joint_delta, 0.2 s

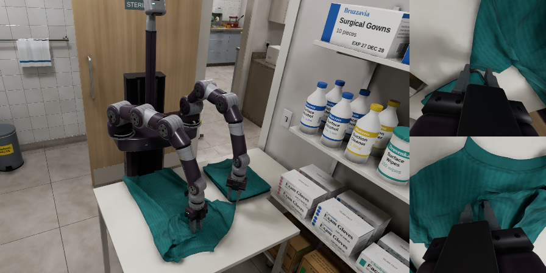R joints -24 75 0 75 -5 24 16, 528 10 832, 12 1 -99, 21 -98 1, 28. L joints 9 40 42 74 1 25 -53, 465 253 879, -1 -1 -100, -68 -73 1, 36. Torso joints 799. Base. Camera 1294 -498 1815, -73 48 -48, 49 86 10

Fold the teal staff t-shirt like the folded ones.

R488506495486516514497500 B500500500
